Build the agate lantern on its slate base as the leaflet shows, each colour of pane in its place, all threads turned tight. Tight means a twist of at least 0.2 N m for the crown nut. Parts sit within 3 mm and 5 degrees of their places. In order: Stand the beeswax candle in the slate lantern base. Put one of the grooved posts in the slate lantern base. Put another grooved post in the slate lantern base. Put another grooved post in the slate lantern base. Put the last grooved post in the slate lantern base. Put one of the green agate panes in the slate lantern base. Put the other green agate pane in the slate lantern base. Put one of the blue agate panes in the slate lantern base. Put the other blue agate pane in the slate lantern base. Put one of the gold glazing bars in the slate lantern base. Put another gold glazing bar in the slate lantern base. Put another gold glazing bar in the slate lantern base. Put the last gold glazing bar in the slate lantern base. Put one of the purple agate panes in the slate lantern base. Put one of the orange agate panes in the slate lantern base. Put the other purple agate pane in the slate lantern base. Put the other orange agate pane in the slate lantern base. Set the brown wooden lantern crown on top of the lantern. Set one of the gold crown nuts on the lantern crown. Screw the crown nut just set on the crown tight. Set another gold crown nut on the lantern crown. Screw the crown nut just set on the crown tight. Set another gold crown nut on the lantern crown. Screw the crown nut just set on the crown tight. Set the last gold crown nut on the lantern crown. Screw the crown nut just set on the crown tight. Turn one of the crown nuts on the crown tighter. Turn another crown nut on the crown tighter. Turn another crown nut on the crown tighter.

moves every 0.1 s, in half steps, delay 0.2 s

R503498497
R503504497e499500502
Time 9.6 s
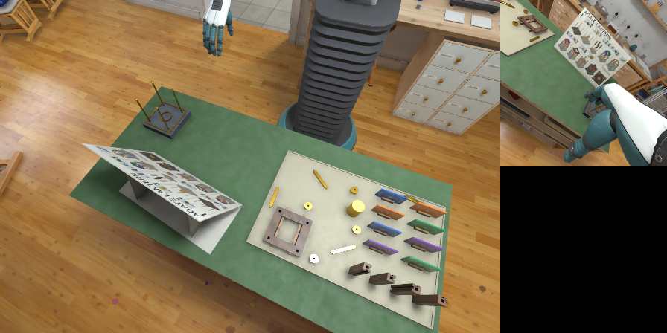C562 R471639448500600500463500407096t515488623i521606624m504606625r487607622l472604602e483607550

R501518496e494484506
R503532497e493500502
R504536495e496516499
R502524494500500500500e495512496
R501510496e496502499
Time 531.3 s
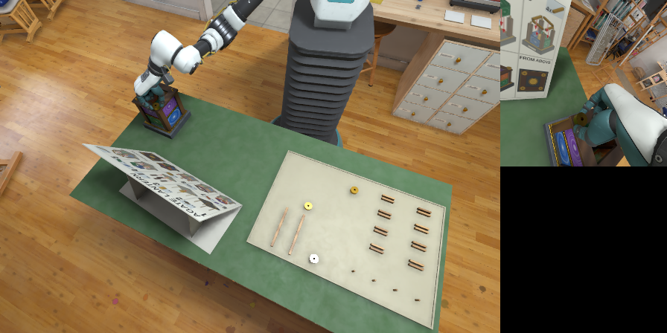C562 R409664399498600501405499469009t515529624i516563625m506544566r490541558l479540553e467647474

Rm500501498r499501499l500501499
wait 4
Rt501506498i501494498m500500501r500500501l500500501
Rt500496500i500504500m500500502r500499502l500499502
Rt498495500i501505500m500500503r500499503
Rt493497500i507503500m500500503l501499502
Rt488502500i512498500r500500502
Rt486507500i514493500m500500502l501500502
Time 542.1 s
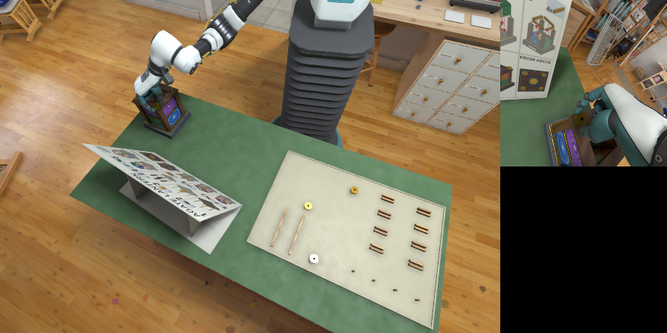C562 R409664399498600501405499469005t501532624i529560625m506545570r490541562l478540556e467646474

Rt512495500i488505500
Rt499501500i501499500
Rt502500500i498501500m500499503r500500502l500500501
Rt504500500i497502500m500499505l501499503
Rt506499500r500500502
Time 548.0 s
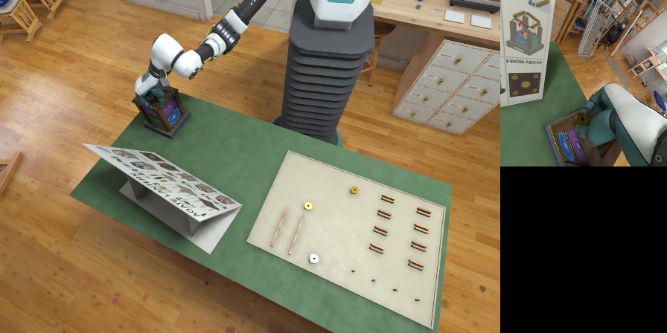C562 R409664399499600501401499484008t512531624i516562625m507545563r490543556l478542551e470648469

R503496503500502500500
R503496503500504500500
R502496501500500500500
hold
hold
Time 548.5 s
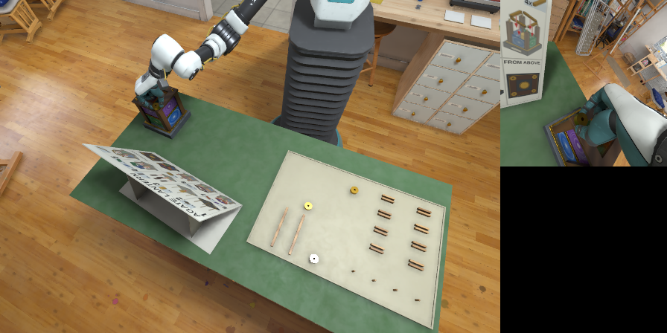C562 R409664399499600501401499486008t512530624i516562625m507545563r490543556l478542551e470648468

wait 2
Rt507526491i504477491
Rt501505499i500496499
Rt500498500i499502500
Rt499496500i498504500
Rt501492500i499508500m500500502r500499501l500499501
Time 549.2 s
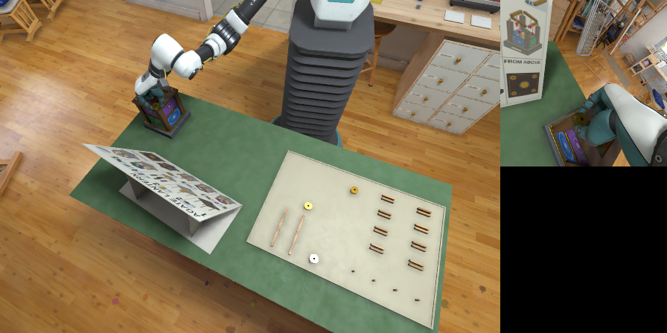C562 R409664399499600501401499485010t512529624i518563626m507545563r490543556l478542551e470648468

Rt502488500i499514500m500499505r500499502
R503496503t503491500i499511500m500500506r500498506l501498505
Rt502496500i499504500m500500506r500499504l501499503
Rt501500500m500500506r500497504l501499506
Rt501501500r500498503
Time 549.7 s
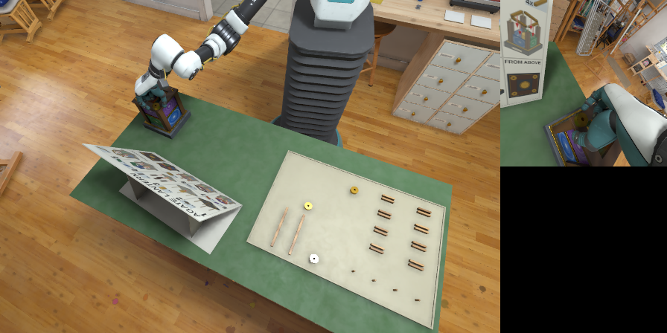C562 R409664399499600501401499486028t514517624i515577625m507544568r490541560l478540554e470648468

Ri500499500m500499503r500499503l501499504
Rl500500502
Rt500501500r500501502l500500501
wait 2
Rr500501501
hold
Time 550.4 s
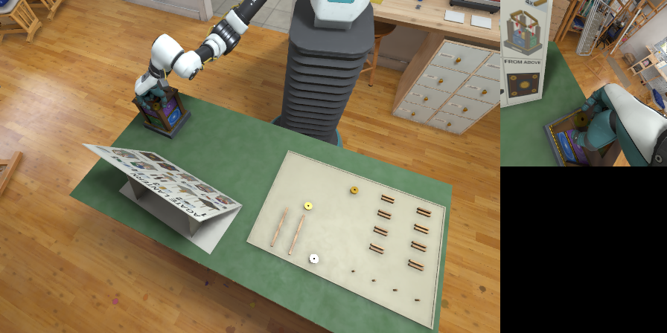C562 R409664399499600501401499486025t515519624i515575626m507543574r490540566l478539559e470648468

Rr500500501
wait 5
R502496501500496500500
R502496501500492500500
R504496501500492500500
R503496503500492500500
R501496502500492500500
R502494501500492500500
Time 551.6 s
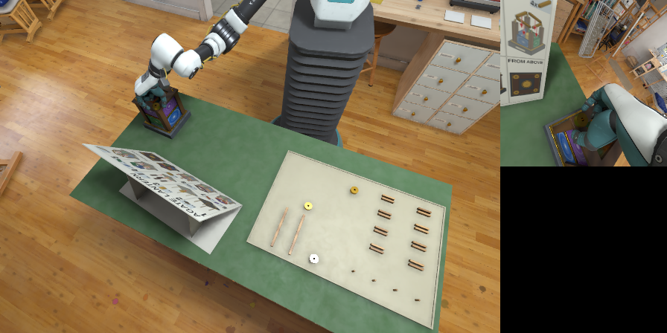C562 R409664399499600501402499481025t515519624i515575626m507543574r490540566l478539559e469648469

R504494501500492500500
R504496501499492502500
R504498501500492500500
R502496501500492500500
R501494502500492500500
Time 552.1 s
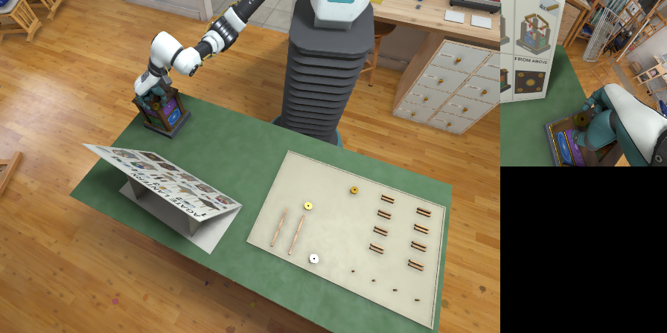C562 R409664399499600501403499474025t515519624i515575626m507543574r490540566l478539559e468647472

R501496502500494500500
hold
hold
R504496501i500499500
Rt500505499i500494499m500500499r500500499
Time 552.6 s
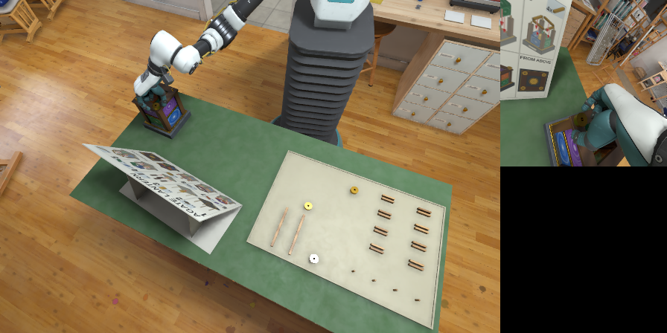C562 R409664399499600501405499469025t515519624i515575626m507543574r490540566l478539559e467646474

Rt500501500i500499500m499500500r500500499
Rt500504499i500495499
R502494501t500498500i500501500m500500501r500500501
R502478501t500500501r500500501
R502462501t500499501
R504456501
R504462501
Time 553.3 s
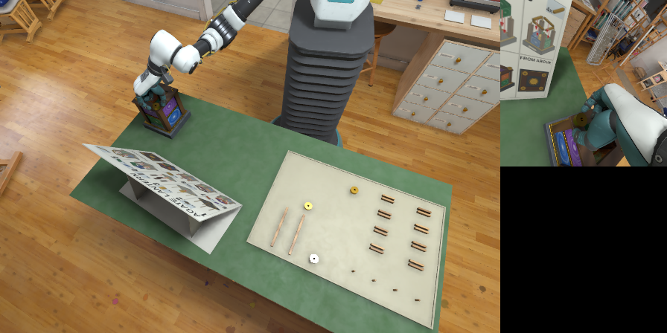C562 R409663399499600501405499469022t515521624i515572625m506543574r490540566l478539559e467646473

R501476502
hold
hold
hold
B500501503
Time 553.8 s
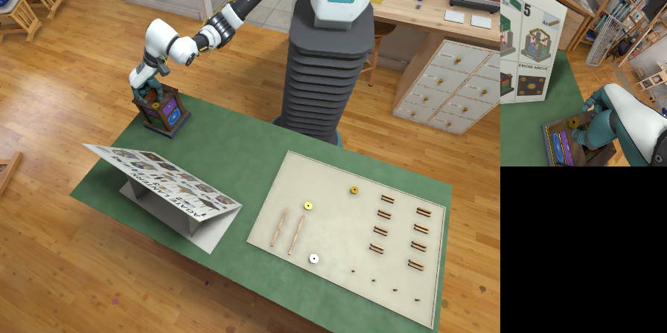C562 R409656399499600501405499469022t515521625i515572625m506543574r490540566l478539559e465644472

B500502511
B499504523
B499507535
B499509547
B498511557
B497512564
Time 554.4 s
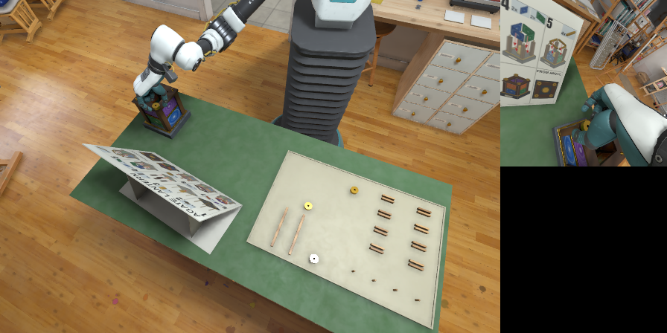C562 R416656389499600501407499463022t515521625i515572625m506543574r490540566l478539559e468644465

B497513571
B498514575
B498515576
B497515576
R503496503498498499500 B497514575
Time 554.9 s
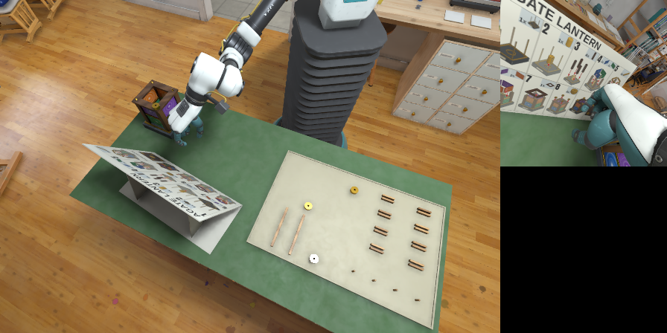C562 R452656353498600501419499441022t515521625i515572625m506543574r490540566l478539559e484644439

B497513571
B498512564
B498511556
B499509546
B499507535
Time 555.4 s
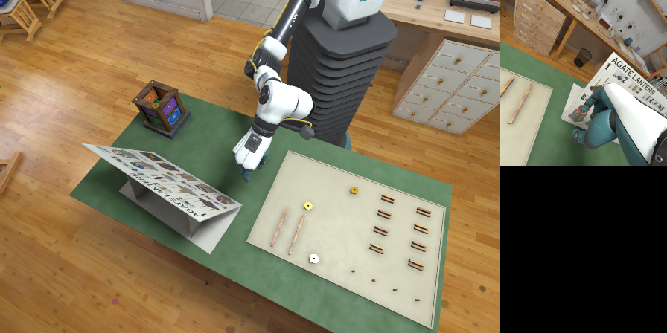C562 R500656326498600500438499421022t515521625i515572625m506543574r490540566l478539559e507643418

B499504524
B500502511
hold
hold
hold
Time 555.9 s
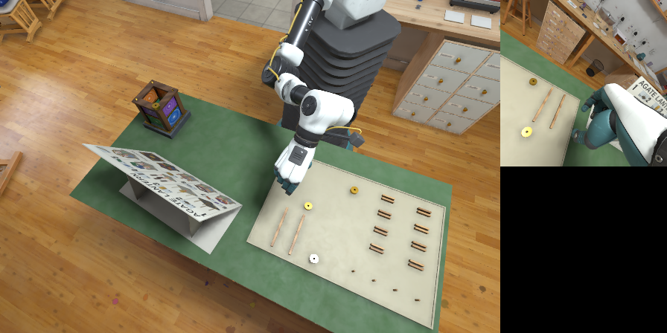C562 R523656318499600500448499415022t515521625i515572625m506543574r490540566l478539559e519643410

hold
R531504509
R560516516500498500500
R590526521500496500500
R609532525500496500500
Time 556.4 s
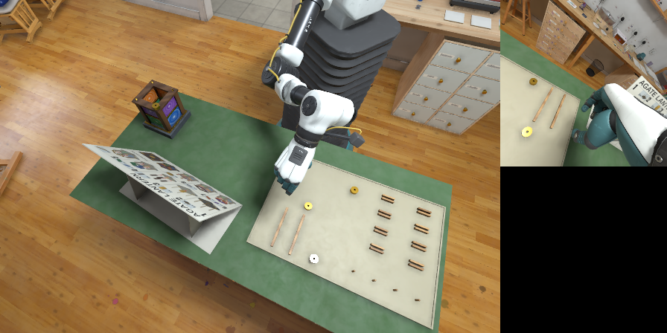C562 R525657318499600500448499415022t515521625i515573625m506543574r490540566l478539559e520645410

R618538526500496500500
R620542526500494500500
R615546527
R611552526501496498500
R607560525501496498500
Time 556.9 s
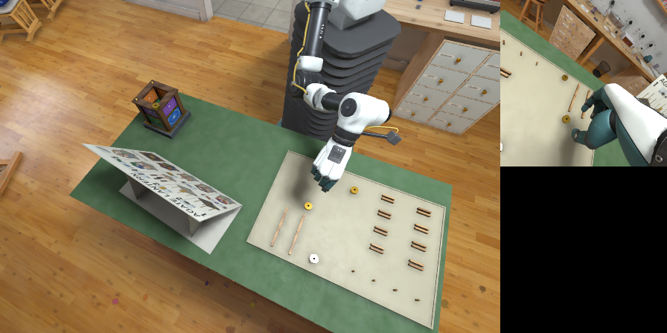C562 R553667325499600500452499413022t515521625i515573625m506543574r490540566l478539559e545658413

R598568522500496500500
R576576519500496500500
R550574513
R525556508
R507534504
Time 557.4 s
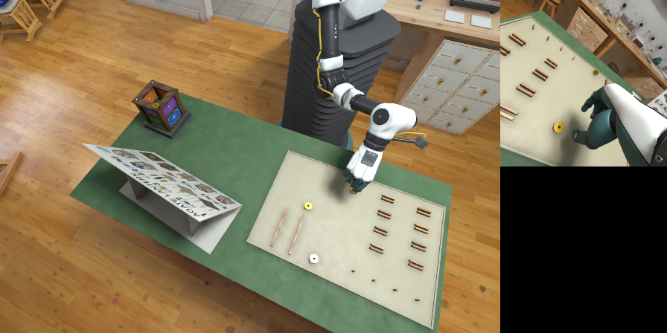C562 R579684330499600500455500411022t515521625i515573625m506543574r490540566l478539559e568666424

R499514502
hold
R501496502
hold
hold
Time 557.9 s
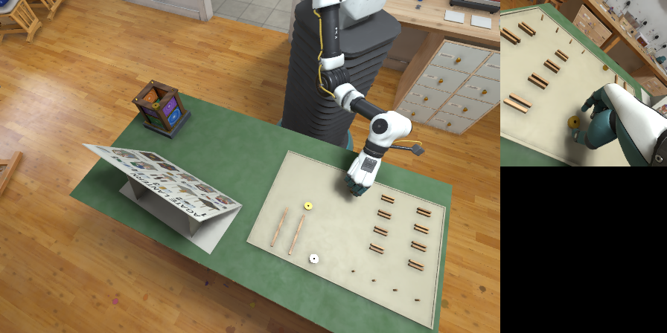C562 R582693331500600500455500411022t515521625i515573625m506543574r490540566l478539559e570667427

hold
R501512502
R499524502
R499528504
R499522502
R501514502
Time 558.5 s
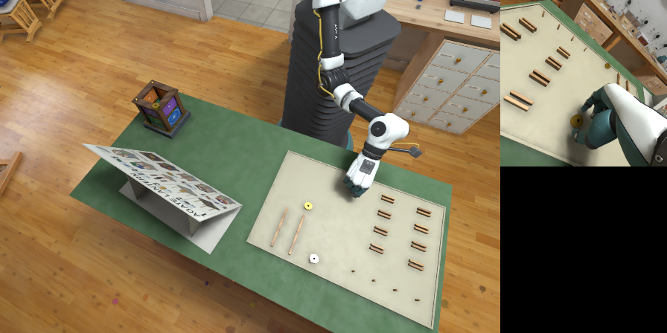C562 R582697331500600500455500411022t515521625i515573625m506543574r490540566l478539559e569668428

hold
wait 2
Rt500506500i500496501
hold
Rt500506500i500495500
Rt500505500i500493500
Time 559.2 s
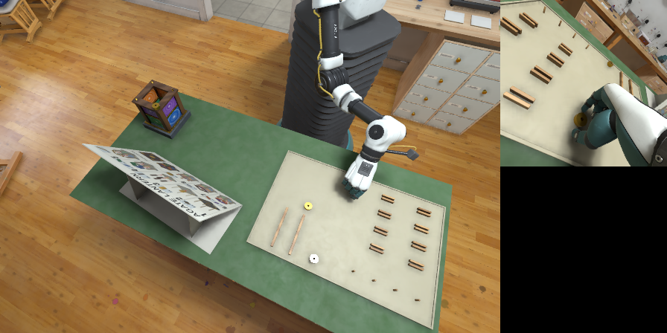C562 R582700331500600500455500411021t515522625i515572625m506543574r490540566l478539559e569668428

Rt500505500i500493500
Rt500505500i500494500
Rt500502499i500496499
Rt500506498i501492497m500500499r500500498l501500499
Rt501511497i502488496m500500497r500500497l501500497
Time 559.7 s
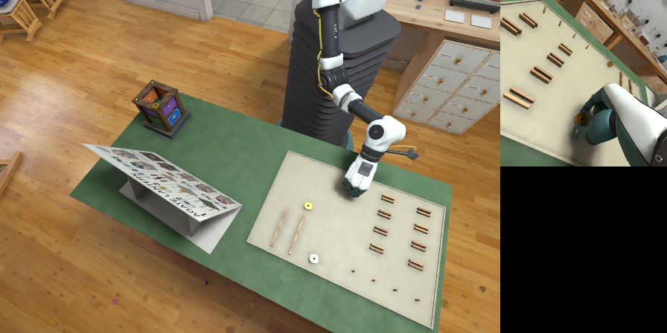C562 R582700331500600500455500411010t515529625i515565626m506543574r490540566l478539559e569668428

Rt501513496i502488496
R501488502m500500497r500500497
R501474502m500500497r500500497l500500498
R501454502m500500497l501500498
R499438502m500500497r500500497l501501498
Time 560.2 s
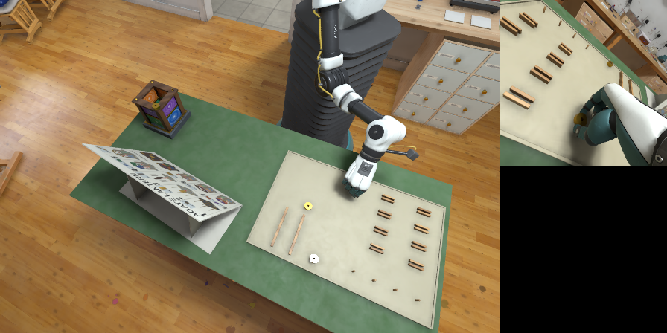C562 R582700331500600500455500411009t515529624i515563625m507543571r490540563l479539556e569668428

R501432502m500500497r500500497l500501498
R501438502
R501458502m500500497r500501497l500500498
R499478502
R501492502m500500497l500501498
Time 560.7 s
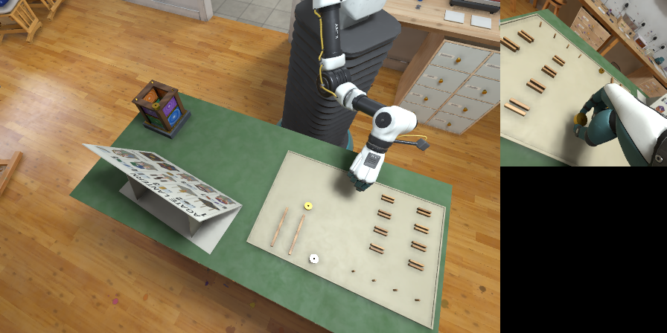C562 R582686331500600500455500411009t515529624i515564625m507544567r490540559l479541553e570666425

hold
R501496502m500501498r500501499
hold
hold
Rm500501500r499502499 B500500495
B500500485
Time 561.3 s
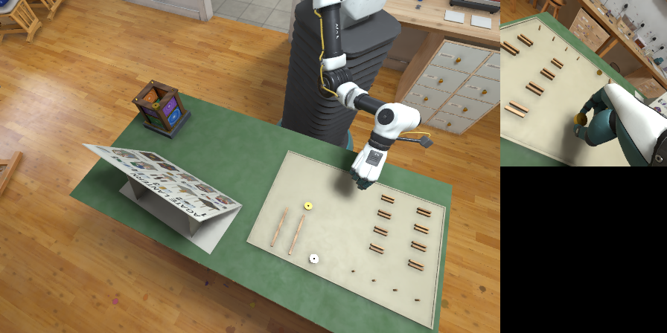C562 R582684331500600500455500411009t515530624i515564625m507544563r490541556l478541551e571665424

B500500473
B500500463
B500500453
B499500444
B499500436
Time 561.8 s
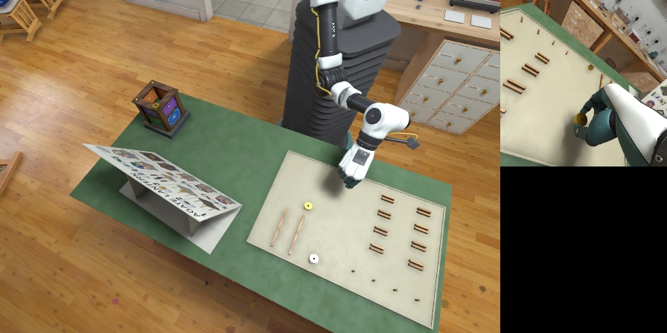C562 R570684332500600500449500414010t515530624i515564625m507545563r490543556l478542551e566665426

B500500430
B500500425
B499500423
B499500421
B500500422
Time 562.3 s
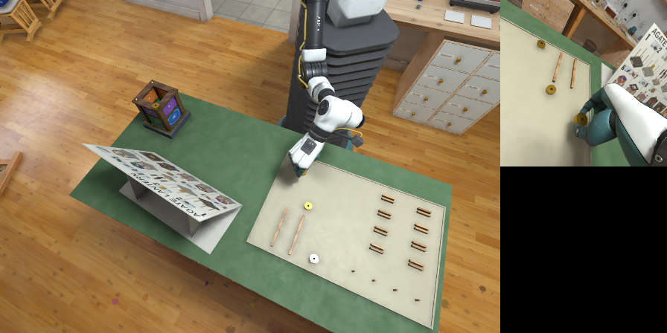C562 R532684343500600500429500429010t515530624i515564625m507545563r490543556l478542551e550665435

B500500423
B500500425
B499500430
B499500437
B500500444
